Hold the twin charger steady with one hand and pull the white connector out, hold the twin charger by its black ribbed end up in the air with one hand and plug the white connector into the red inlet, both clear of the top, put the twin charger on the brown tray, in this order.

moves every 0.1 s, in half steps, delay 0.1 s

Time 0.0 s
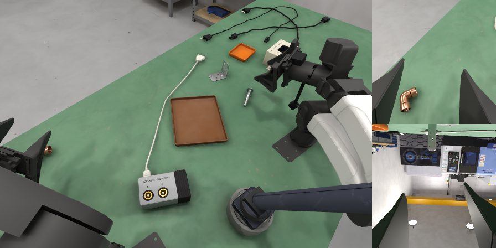C553 R565605388429520567437521426075 L421589316509540591593530478075

hold
R492498497497498500500 L509500504498504503500
R483494493494492501500 L522500514493510510500
R469492488487486501500 L538502523489520519500
R459490482483482500500 L553502529484528525500
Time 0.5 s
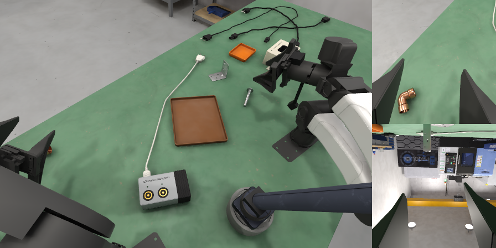C553 R562605387425523563440517422075 L425590318512544589589534470075

R446490476478476499500 L563506529482536529500
R438494470476472495500 L572510527481540533500
R430498464476470492500 L576514521481544536500
R423500459475468490500 L579518513481546536500
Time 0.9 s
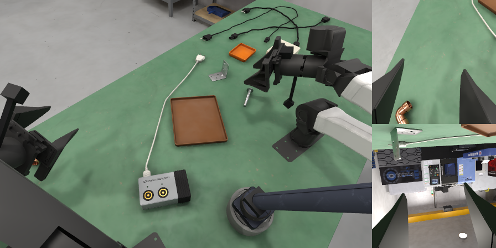C553 R550605381417534544455505411075 L439592324523559578569546445075

R423504453478470486500 L578518505481548536500
R423506449482470484500 L574518497484546535500
R426508441485470484500 L570518492486548537500
R434508442487472483500 L564518490487548535500
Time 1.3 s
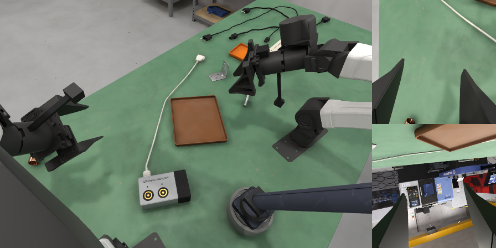C553 R535606371415547522473495404075 L453596325530573562535551422075

R437512434489474482500 L559518486490550535500
R441514432490476483500 L553518482490550535461
R445512430495478484500 L549520477490550535500
R449510428498478486500 L545520476491550533500
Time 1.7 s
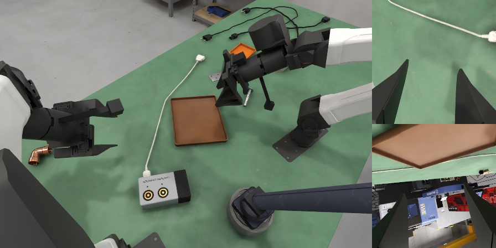C553 R523609358419558504488491401075 L465600322529584545495549413043

R452512423501478486500 L542524473492550531500
R459514421501480486500 L537526473492550531500
R464516417502480487500 L533530472492552531500
R473518418502482487500 L528532468493552530500
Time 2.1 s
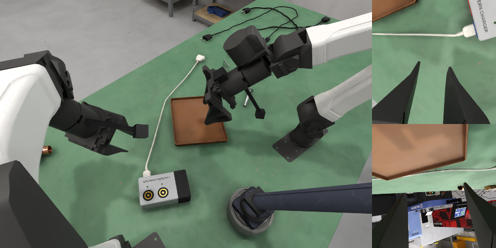C553 R514612342425566493502492400075 L472606317524592531455539420036

R477518416504482488500 L524534468493552530500
R481518414507482488500 L522534469493552530500
R486516413507482488500 L517534473493552530500
R494516414508484489500 L513536475493552530500
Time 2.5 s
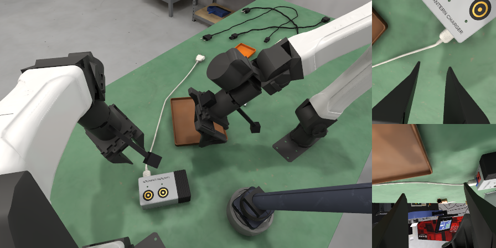C553 R510615325432572487513494401075 L477612311514597521423524440036

R500516418509486491500 L510536475494550528500
R504516424508486493500 L506532478496548526500
R504514436506488495500 L504526481496540522500
R504512446505490496500 L501522486499534519500
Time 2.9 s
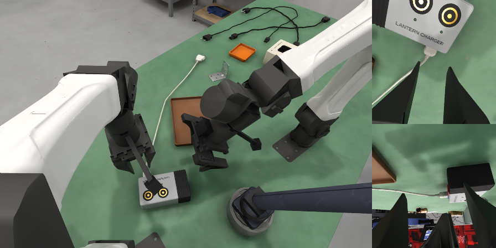C553 R510618309436575484523498403075 L479618307502599515406507467036

R505510459505492496500 L500518490499526514500
R504506471 L499514494499518509500
R501504481 L500506497499510504500
hold
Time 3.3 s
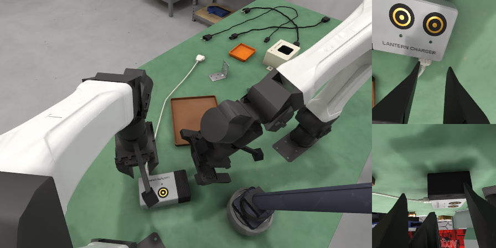C553 R511620303438577483526500404075 L479620305497599514402500480036

L500504500
hold
hold
R491498491497502500500 L500504503506502502500
R483494480493506502500 L505508511516502502500
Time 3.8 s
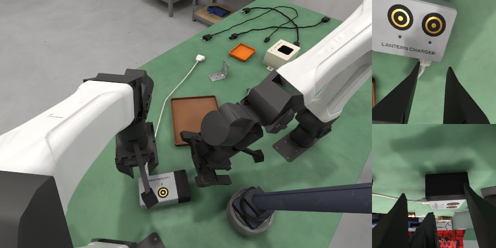C553 R511620303438577483526500404075 L479620305497599515402500480036

R476492472489510505500 L508512516524500500500
R474490471488510503500 L510514520527500500500
R475492477489508505500 L510512517523500499500
R479494482492506504500 L507508515517500500500
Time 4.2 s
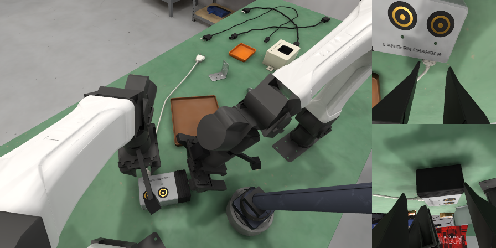C553 R507619298436575482521494402075 L480623308497596529402503481036

R488496486 L503506510512500501500
R491496491497502500500 L501502506
hold
hold
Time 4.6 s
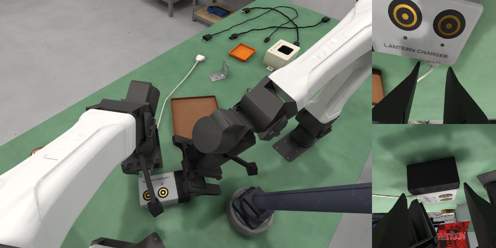C553 R505618296435573481519491402075 L481623310497594535402503481036

R500502497 L500502503
R497512500 L500508503
R493526502501500498500 L502514504500500500500
R492534501 L498520506
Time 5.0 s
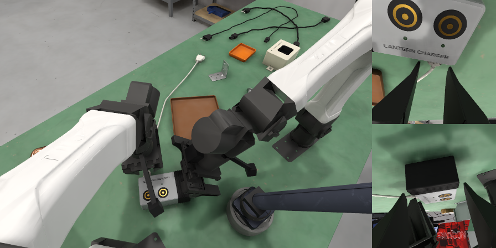C553 R504619296434573481519491402075 L481624310497593535402504481036

R487534501 L497520508
R487530501 L496518505
R488524499501500498500 L498514503
R494516498
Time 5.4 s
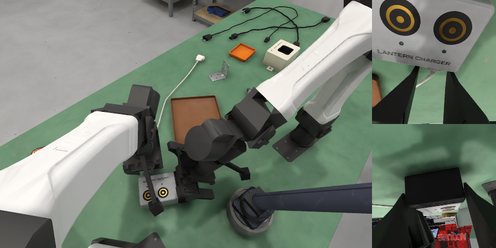C553 R502625296435574482518492402075 L480628311497594535402504481036

hold
hold
R497500500500500500490 L500504500500502500464
hold
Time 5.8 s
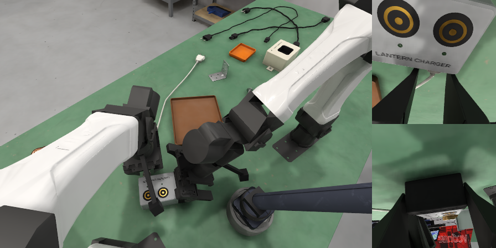C553 R502626296436574482518492402071 L481628311497594535402503481034

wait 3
R497500500500500500494
hold
hold
R481496506499500502500 L487500515501500498500
R461492516 L470496530
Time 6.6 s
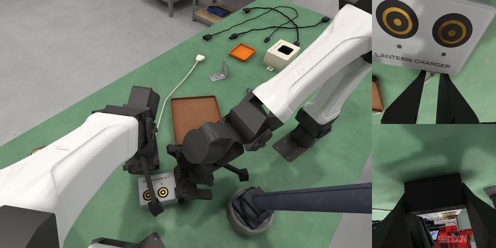C553 R502626296436574482518492402070 L480628311497594535402503481019

R439492532 L451494546503500500500
R424492546500500503500 L439494560504500501500
R415492552 L431492564
R416492550 L432490562506502499500
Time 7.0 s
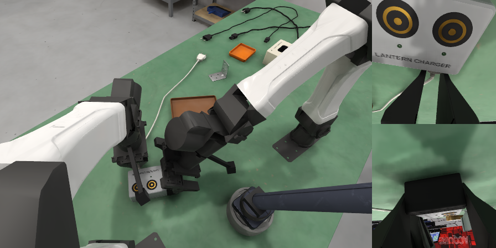C553 R491626304436575483518493402070 L469628319495594534402502481019

R428490541499500504500 L446490554
R446492530499500504510 L463490545507500498500
R465492517 L483490530
hold
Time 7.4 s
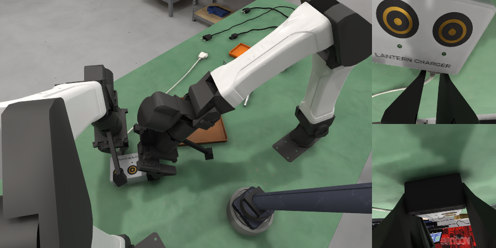C553 R480626312436575483518493402075 L458628326494594535402501481019

hold
R494498498499500504500
R494492495496500519500
R497486498490502535500 L502492511
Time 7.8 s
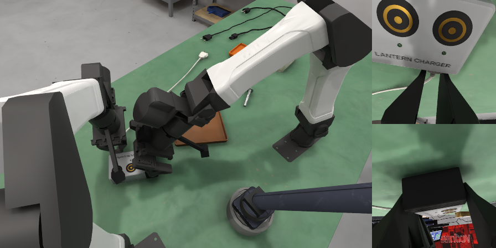C553 R478625312434573483518493402075 L458628327494593535402501481019

R502482497489502539500
R501480496490500537500
R499482494494500525500
R500488497496500512500
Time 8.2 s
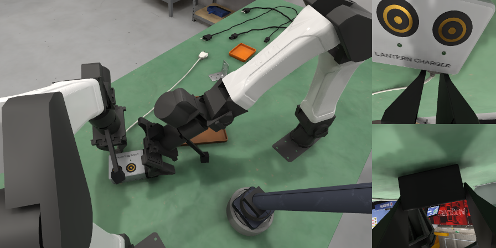C553 R478623311418553479519491402075 L458628327494593535402501481019

hold
R502496497
L502494511
R505502504500496503500 L501498506500500497500
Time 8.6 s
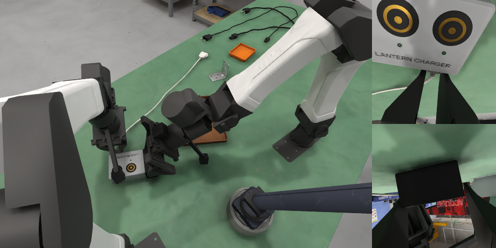C553 R478622311417551479519491402075 L458628327494593535402501481019

R507506508502494504500 L500504500494500498500
R506504505502496504500 L501504498495500496500
R502496504 L501500498
hold
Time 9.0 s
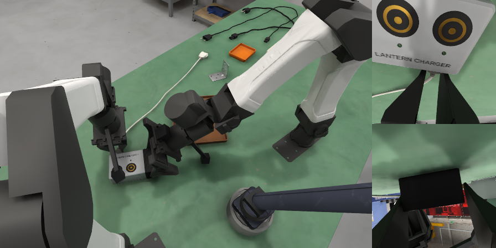C553 R479624312417551478522493403075 L458629327495594533402502481019

L500500500498500499500
R499496502500500503460
R499494502500500503460
R499494502499500502460 L500498500
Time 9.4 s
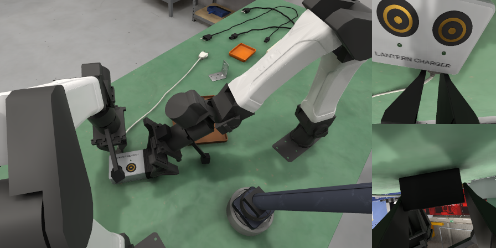C553 R479624312416550478522493403070 L458629327495594532402502481019

R499496502499500502490
R499494504500500503490
R499494502500500503490
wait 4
R570576482502484464500 L491476550522500504500
R638646464501470431500 L481454600543500509500
R683674453499460410500 L472432643561500512500
R717688440497450399500 L463408683578500515500
R729688427492444395500 L458390707590498516500
R737684413491438394500 L459376720599498517500
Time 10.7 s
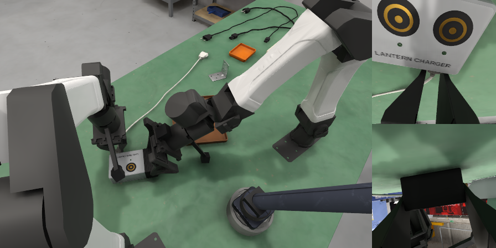C553 R480625310418552475524492403070 L457629329495594534402501481019

R743682405488434395500 L457364729603502521500
R736680414489440396500 L465376690587504519500
R674672503508486411500 L492482539510502503500
R599650582521528434500 L516586417443500486500
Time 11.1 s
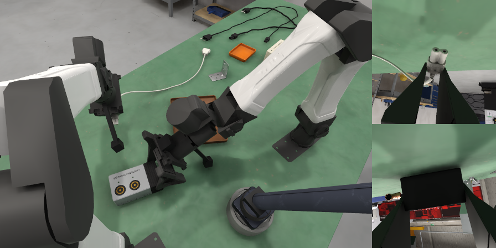C553 R485624299426551456544489411070 L452614355488573567402500482019

R528582597516542467500 L522596395430500484500
R479514586508540496500 L515556422449498488500
R479500559504526501500 L506516465476498495500
R491500523502512501500 L500502493
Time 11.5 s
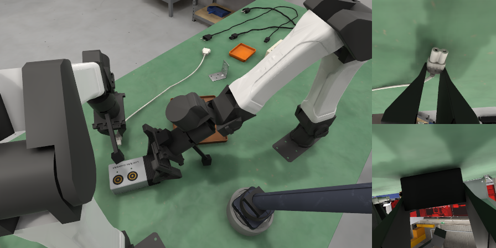C553 R479624312417551476524493403070 L455629337496594533402502481019

R496500502
hold
R493490502500502503500 L500498500
R482442497499500514500 L502474501502500501500
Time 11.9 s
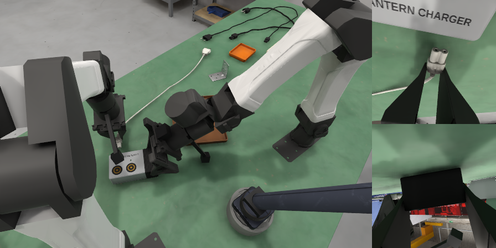C553 R479624313417551478522493403070 L455629337496594533402502481019

R471390492500500524500 L503446502508500503500
R468362496506502529500 L509420509515498503500
R470360498510502530500 L513410512521498505500
R474382498512502528500 L516426512524498505500
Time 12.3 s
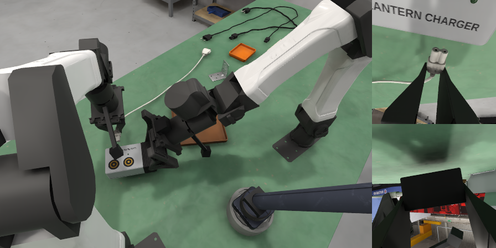C553 R479611313415549481522500403070 L457616339494591540402502481019

R476406500511502525500 L519448509519500504500
R477430501506502522500 L518470506515500503500
R477442501502502521500 L515484503510498503500
L509490501509498501500
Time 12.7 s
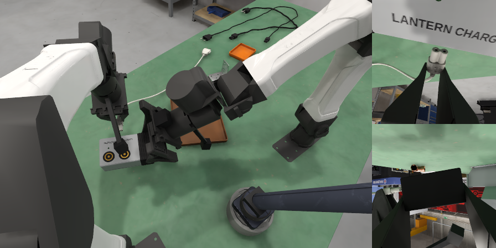C553 R478606314413548485521509403070 L461609340492587549402501481019

hold
hold
R479446495497500520500 L500496503502500501500
hold
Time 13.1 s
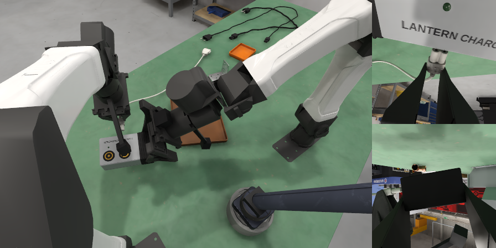C553 R478606314413548485521509403070 L461609340491586550402501481019

hold
L504496495500500500500
L505494486499500502500
L508492479498498503500
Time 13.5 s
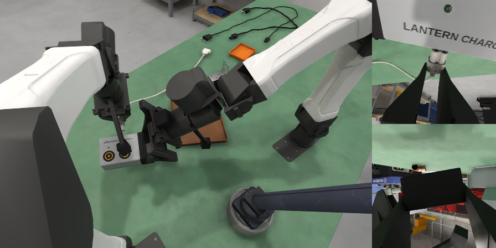C553 R478606314413548486522510403070 L462608339491586550402501481019

L513492475496498502500
L513494475
L510496480499500502500
L506498485499500502500
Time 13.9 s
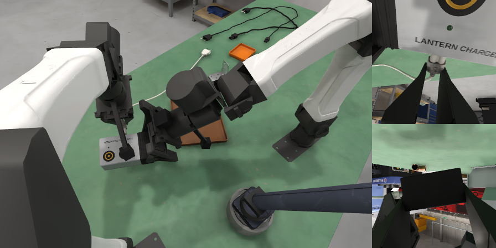C553 R478606314413548486522510403070 L464607335490587549402500481019

L505498489
L503498492499498502500
hold
hold
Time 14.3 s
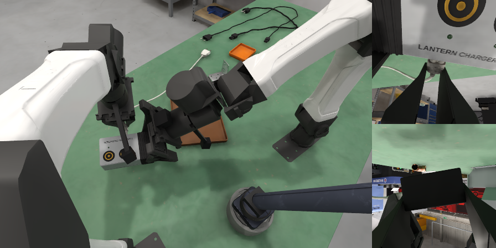C553 R478606314413548486522510403070 L465607334490587548402499480019

L500498497500500500500
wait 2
L500496497502500501500
L497496498504500501500
L501496496504502501500
R478446496 L503500492
R475442507497506520500 L504506478494500501500
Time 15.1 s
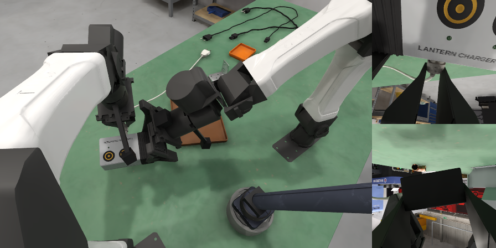C553 R478606314413548485522510403070 L465607333490586549402499481019

R472438514501510523500 L504512464488500499500
R471440516501510523500 L504510468
L502510470
hold
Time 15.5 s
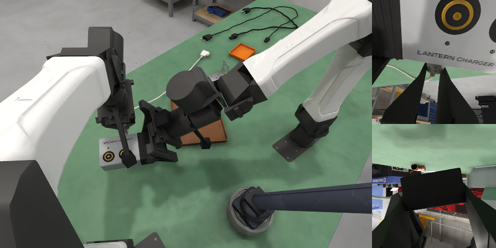C553 R478606315413548486521510403070 L465607332490586549402499481019

hold
R475450558509528519500 L501524434473502500500
R479458601515544516500 L500536391456502500500
R480452646524562518500 L504544345435502497500
R482444687532578521500 L508550303416502496500
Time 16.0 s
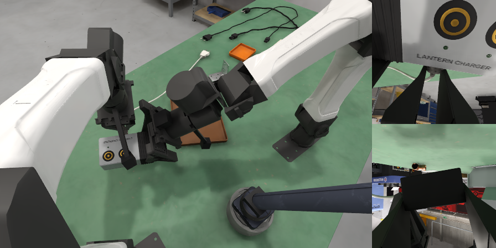C553 R478606316413548488520511403070 L465607330490587549402499481019

R485434721538594523500 L512556263398504495500
R491424751543606526500 L516560230383504494500
R492418769546614529500 L517560208373504494500
R493420767 L514558209370504495500
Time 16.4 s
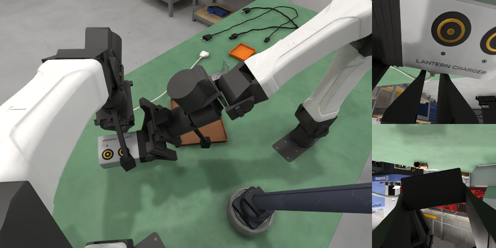C553 R478605318412547491517512402070 L466607328492587548402501482019

R485442707535588523500 L503558272398502497500
R477466627523556516500 L490548354434500502500
R480470527502514514500 L484512461479500505500
R488472442487480511500 L477474552518500506500
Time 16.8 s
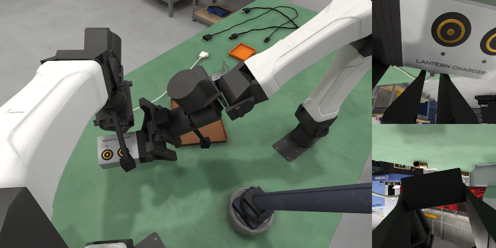C553 R478605316412547488519511402070 L464606329489586550402499480019

R493474425486474509500 L481466567526500504500
R495472432 L486466557524500505500
R489460460492488514500 L494472528515500503500
R483452485495498516500 L502486504506502502500
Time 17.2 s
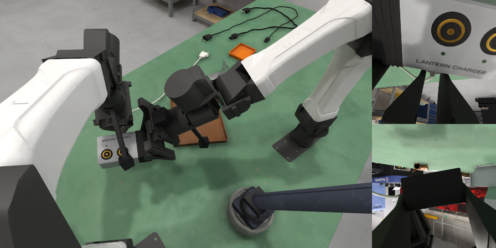C553 R477606315413547485521509403070 L464607331490587549402500480019

R481452489497500518500 L500488500503500502500
R481454489 L497490500
hold
hold
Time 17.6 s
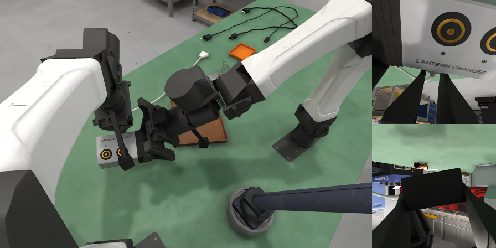C553 R477606315412546487520510403070 L464607330490587549402499480019

L500494500502502501515
hold
R483454490 L502494501
hold
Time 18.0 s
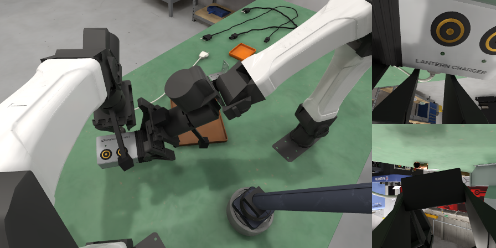C553 R477606315413546486520510403070 L464607330490587549402499481034

R481452489495498516500 L500490500
R481452489 L500474493
L498460486503498502500
L481456479508490503500
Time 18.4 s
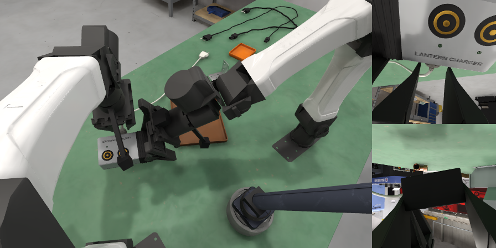C553 R477606315413547486521510403070 L464603329489586550402499480034

L458464472509480504500
L442470475515476506500
R480448493 L432478478517472507500
R485444514 L428480480519470509500
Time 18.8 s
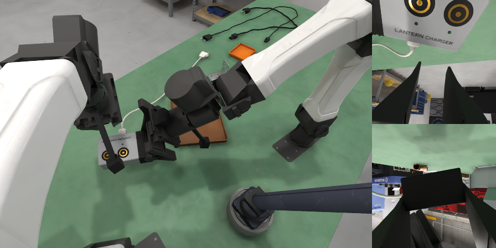C553 R477606315413547486521510403070 L453597325478580555406498465034

R495436538494500515500 L430480481519472509500
R495418571493502517500 L436482483517474507500
R490402592495502521500 L449488485514478505500
R490400602496502522500 L464492488510484503500
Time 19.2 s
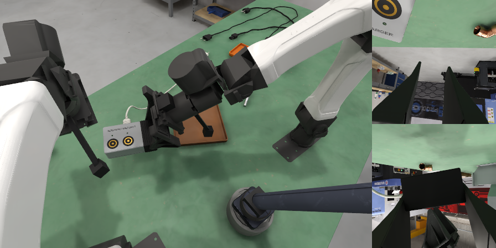C553 R480601327414548485521507402070 L441593321464573558414498449034

R495404602495502521500 L474496491508488503500
R496404601 L485498494
R501404600499500519500 L494498498
R518416595498500516500
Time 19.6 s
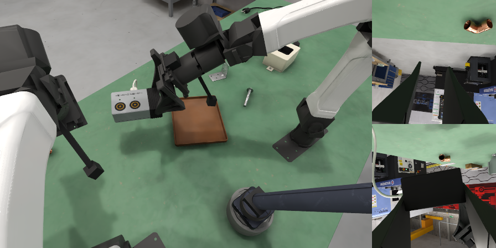C553 R483594345414548484520503402070 L437593320460571558416498445034

R536436586498500516500
R553468556498500516500
R562498523501500516500
R570524499501500513500
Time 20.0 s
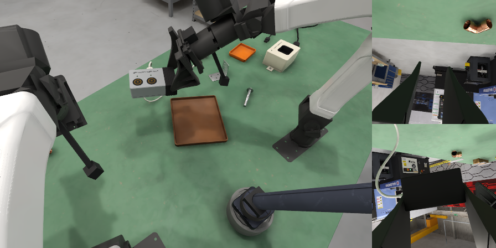C553 R496594359414548484518499402070 L437593320460571558416498445034

R571536487501498513500
R569538483499496514500
R565536488501498516500
R554528494504498515500
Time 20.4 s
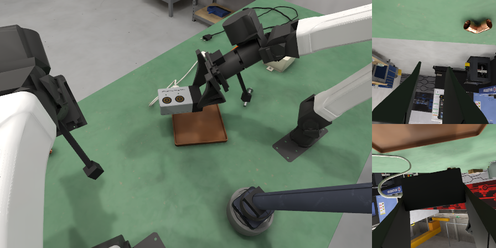C553 R514609355415549483517495402070 L437593320460571558416498445034

R537520497504498515500
R519504501
R506492502505498516500
R493478502505496516500
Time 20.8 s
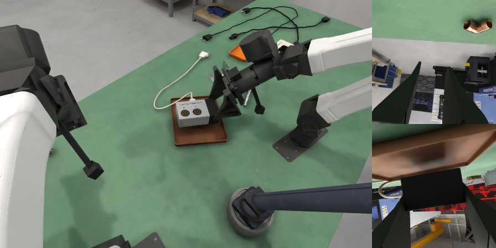C553 R524617354415550482516493402070 L437593320460571558416498445034

R484470505
hold
hold
R477480508508498516500
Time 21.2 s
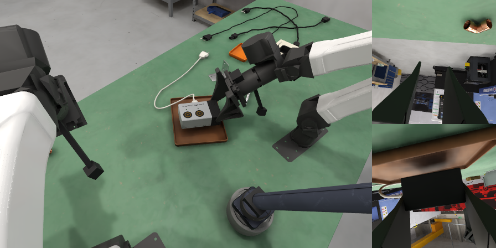C553 R524618354415550482517492402070 L437593320460571558416498445034

R475492511511498515500
R475498514511500513500
R476496512511498513500
R479494509509498511500
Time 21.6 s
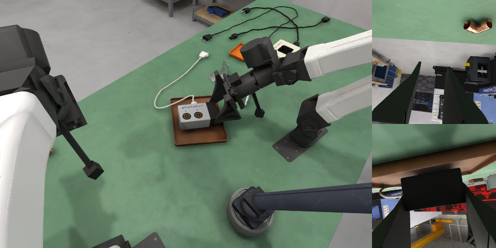C553 R524622355415551484516495401070 L437593320460571558416498445034

R482496507507498510500
R492500504504500505500
R502508501501502498500
R504510501500500497500
hold
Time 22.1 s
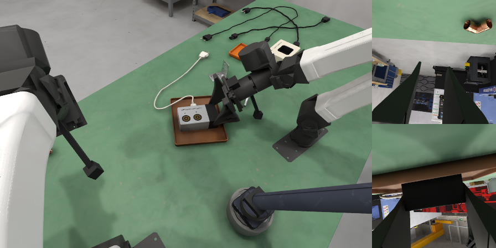C553 R524624355416551485516496401070 L437593320460571558416498445034

hold
R504510498500502497510
hold
hold
hold
